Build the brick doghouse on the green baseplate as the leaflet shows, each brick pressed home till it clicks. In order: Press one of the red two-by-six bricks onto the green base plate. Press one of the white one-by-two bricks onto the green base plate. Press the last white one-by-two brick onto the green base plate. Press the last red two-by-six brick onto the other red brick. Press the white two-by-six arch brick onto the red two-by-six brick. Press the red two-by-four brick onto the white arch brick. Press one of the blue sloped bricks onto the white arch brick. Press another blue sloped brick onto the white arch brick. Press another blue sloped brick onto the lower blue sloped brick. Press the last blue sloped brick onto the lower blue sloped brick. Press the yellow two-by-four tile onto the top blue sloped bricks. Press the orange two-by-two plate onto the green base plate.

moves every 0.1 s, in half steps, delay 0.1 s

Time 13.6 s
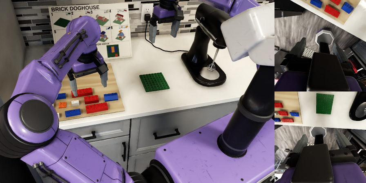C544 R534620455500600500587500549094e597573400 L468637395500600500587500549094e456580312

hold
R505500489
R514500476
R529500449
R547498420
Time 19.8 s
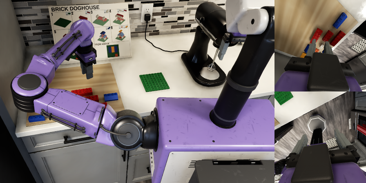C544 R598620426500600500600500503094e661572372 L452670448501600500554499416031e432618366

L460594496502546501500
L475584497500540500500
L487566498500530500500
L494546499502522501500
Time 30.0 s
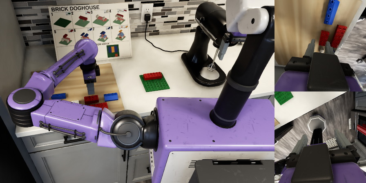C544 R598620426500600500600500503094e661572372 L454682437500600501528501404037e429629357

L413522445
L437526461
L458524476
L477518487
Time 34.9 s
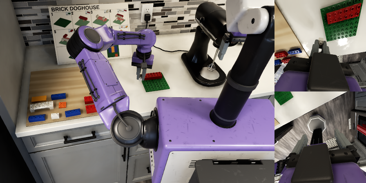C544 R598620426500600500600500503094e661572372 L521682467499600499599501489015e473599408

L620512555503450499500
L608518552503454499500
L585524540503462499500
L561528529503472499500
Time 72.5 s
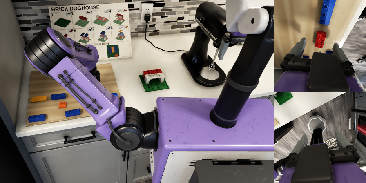C544 R598620426500600500600500503094e661571372 L459687437500600500526500403094e451582370

hold
L500502500500500500460
L500508500500500500460
L500514500500500500460
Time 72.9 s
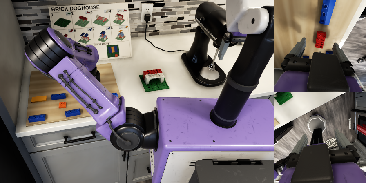C544 R598620426500600500600500503094e661571372 L459688437500600500526500403062e451582370

L500520500500500500481
L500526500
L500528500
L500526500
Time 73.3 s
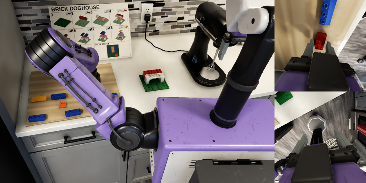C544 R598620426500600500600500503094e661571372 L459691437500600500526500403043e451584372

L500520500e494510508
Le494508504
hold
hold
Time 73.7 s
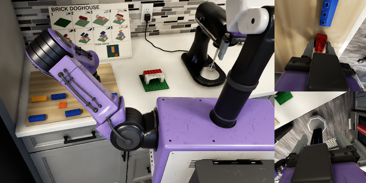C544 R598620426500600500600500503094e661571372 L459694437500600500526500403043e450585373

hold
L500500500500500500460
L500500500500500500460
L500500500500500500469
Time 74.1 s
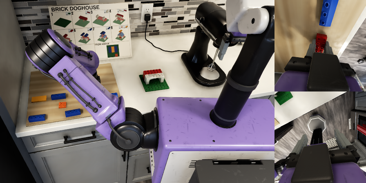C544 R598620426500600500600500503094e661571372 L459694437500600500526500403031e450585373

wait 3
L500496500
L500482500
L502464501500498500500
L513442506500488500500
L527428513500476500500
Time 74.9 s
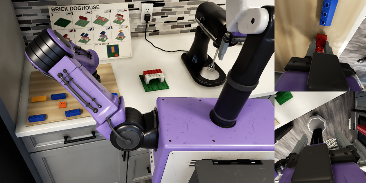C544 R598620426500600500600500503094e661571372 L459691437500600500526500404031e451583371

L548432525500464500500
L568446539500456500500
L581464548498452499500
L588476553498448499500e568478557
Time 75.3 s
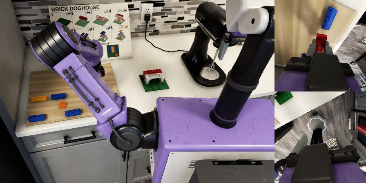C544 R598620426500600500600500503094e661571372 L465682440500600500541500409031e457578372

L591486555500448500500e570484558
L593490555501448498500e572488559
L594494554503448499500e576490558
L594494554501448498500
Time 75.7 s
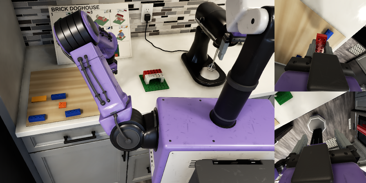C544 R598620426500600500600500503094e661572372 L481678449500600500567500426031e471574383

L594496554501448498500
L594496554500448500500
L593496555500448500500
L592496553500448500500
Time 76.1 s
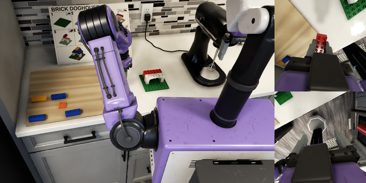C544 R598620426500600500600500503094e661571372 L495678458500600500585500448031e484574392

L594496554503448499500
L594496554503448499500
L594496554503448499500
L592498553501448498500
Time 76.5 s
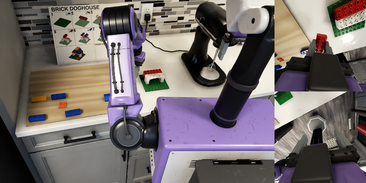C544 R598620426500600500600500503094e661571372 L509677466500600500597500474031e497577398

L593500555501448498500
L591504555500448500500
L587510550500450500500
L579516544502454501500
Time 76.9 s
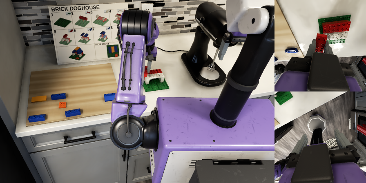C544 R598620426500600500600500503094e661571372 L524677475500600500600500502031e509583404

L562522534503462499500
L543526525503472499500
L524526514501482498500
L510524507
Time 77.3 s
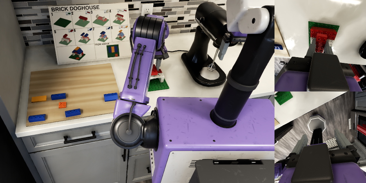C544 R598620426500600500600500503094e661571372 L533680480500600500597500522031e515589407

L503520504
L499516502
hold
hold
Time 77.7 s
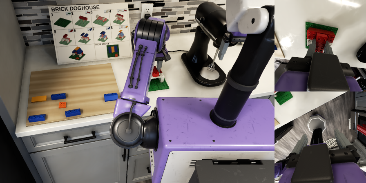C544 R598620426500600500600500503094e661571372 L534684481500600500597500525031e516590408

hold
L497504501
L495504502
hold
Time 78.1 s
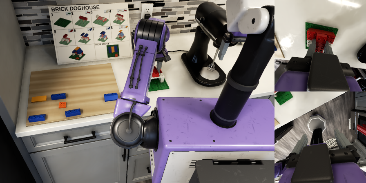C544 R598620426500600500600500503094e661571372 L534684481500600500597500525031e516590409

L496506503
L497514501
L499522502
L500532500
L500538500
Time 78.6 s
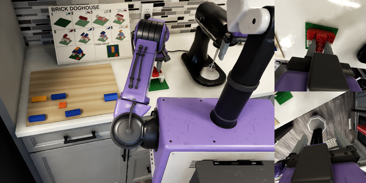C544 R598619426500600500600500503094e661571372 L534684481500600501597500525031e515591409

L500540500
L500532500
L500518500
L500506500
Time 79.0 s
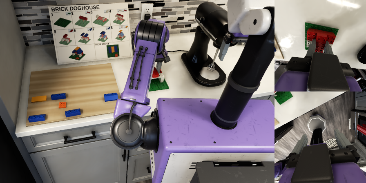C544 R598619425500600500600500503094e661571372 L534685481500600501597500525031e516591409

L500502500
hold
hold
hold
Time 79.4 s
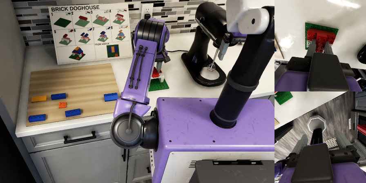C544 R598620426500600500600500503094e661572372 L534685481500600501597500525031e516591409

L500502500499500502540
L500498500499500502540
L500484500498500499540
L495464496498500499512
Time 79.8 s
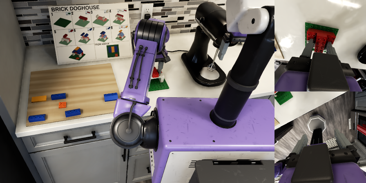C544 R598620426500600500600500503094e661571372 L534685481500600501597500525071e516591409

L471452477
L440450454
L410466433
L393484418
